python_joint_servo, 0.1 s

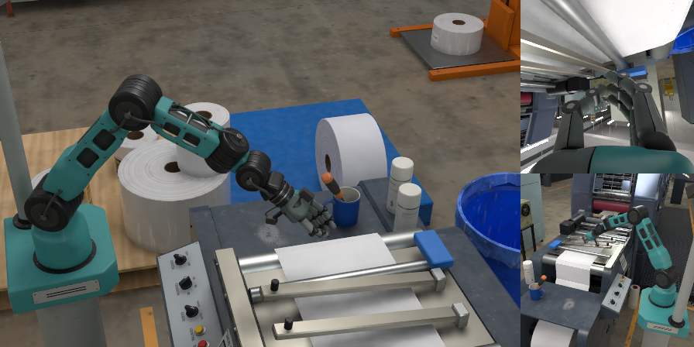R joints 28 33 94 1 4 -88, 617 -322 1082, 66 -37 -65, 50 87 1, 0, tips 0 -8 122, 19 6 123, 0 5 124, -19 6 123. Camera 62 -1576 2199, 25 78 -57, 95 -30 0
arm.servo_j([0.487, 0.576, 1.635, 0.017, 0.072, -1.542])
arm.gripper.move(0.000)
arm.move_thumb(0.000, -0.008, 0.122)
arm.move_index(0.019, 0.006, 0.123)
arm.move_middle(0.000, 0.005, 0.124)
arm.move_ring(-0.019, 0.006, 0.123)

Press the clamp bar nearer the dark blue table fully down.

arm.servo_j([0.573, 0.560, 1.609, 0.017, 0.194, -1.544])
arm.move_thumb(0.000, -0.005, 0.122)
arm.move_index(0.019, 0.004, 0.123)
arm.move_middle(0.000, 0.003, 0.123)
arm.move_ring(-0.019, 0.004, 0.123)
